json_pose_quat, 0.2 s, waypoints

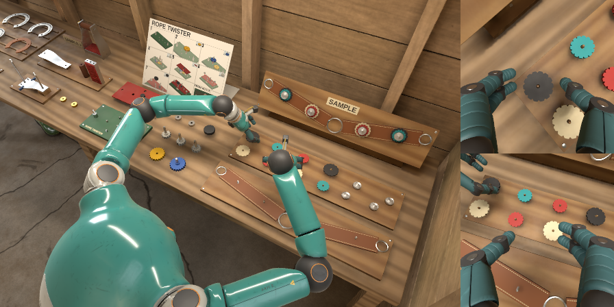R 617 2 977, 48 37 -79, 67 -74 6, 65, tips 0 -43 146, 12 40 147, -12 40 147. L 663 218 906, 52 -11 -85, -36 -93 -10, 66, tips 0 43 145, 12 -40 147, -12 -40 147. Base. Camera 72 -467 1949, 34 50 -80, 80 -60 -3
{"right": {"position": [0.617, 0.002, 0.977], "rotation": [0.088, -0.880, -0.349, -0.309], "gripper": 0.065, "thumb": [0.000, -0.043, 0.146], "index": [0.012, 0.040, 0.147], "middle": [-0.012, 0.040, 0.147]}, "left": {"position": [0.663, 0.218, 0.906], "rotation": [0.001, 0.942, -0.191, 0.276], "gripper": 0.066, "thumb": [0.000, 0.043, 0.145], "index": [0.012, -0.040, 0.147], "middle": [-0.012, -0.040, 0.147]}, "base": [0.000, 0.000, 0.000]}

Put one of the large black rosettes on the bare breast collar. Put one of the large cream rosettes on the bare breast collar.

{"right": {"position": [0.672, -0.008, 0.914], "rotation": [0.065, -0.891, -0.340, -0.294], "gripper": 0.067, "thumb": [0.000, -0.042, 0.146], "index": [0.012, 0.042, 0.147], "middle": [-0.012, 0.042, 0.147]}, "left": {"position": [0.663, 0.217, 0.904], "rotation": [0.004, 0.941, -0.197, 0.275], "gripper": 0.065, "thumb": [0.000, 0.042, 0.146], "index": [0.012, -0.041, 0.147], "middle": [-0.012, -0.041, 0.147]}, "base": [0.000, -0.001, 0.000]}
